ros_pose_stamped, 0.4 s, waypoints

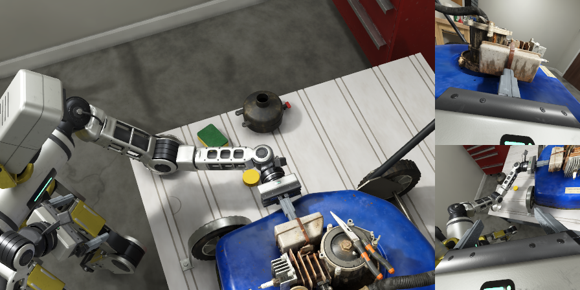R 327 -69 550, 11 76 -64, 92 -32 -23, 110. L 688 262 247, 73 -68 0, -68 -73 -1, 0. Camera 966 -480 1823, -30 46 -83, 89 45 -7
right_pose: {position: {x: 0.3269, y: -0.0690, z: 0.5499}, orientation: {x: -0.764, y: -0.485, z: -0.276, w: 0.324}}
right_gripper: {position: 0.1100}
left_pose: {position: {x: 0.6882, y: 0.2625, z: 0.2467}, orientation: {x: 0.657, y: -0.261, z: 0.659, w: 0.258}}
left_gripper: {position: 0.0000}

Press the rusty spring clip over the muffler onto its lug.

left_pose: {position: {x: 0.6877, y: 0.2630, z: 0.2463}, orientation: {x: 0.656, y: -0.258, z: 0.660, w: 0.261}}
left_gripper: {position: 0.0210}
